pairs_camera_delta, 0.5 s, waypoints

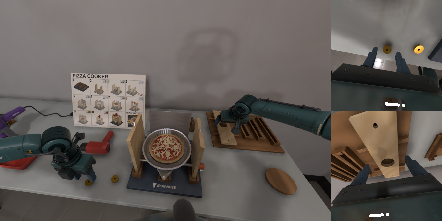R 317 74 675, 5 46 89, -99 -7 9, 97. L -299 248 479, -1 79 61, 99 7 -9, 50. Base. Camera 1297, 0 -79 -61

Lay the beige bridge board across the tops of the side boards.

R: position x=+2 y=+11 z=+22 rotation rx=+0.5 ry=-0.3 rz=+0.5 | L: position x=+1 y=+22 z=+13 rotation rx=+0.2 ry=+0.1 rz=-0.1 | base forward=+0 left=+0 turn_left=+0.0
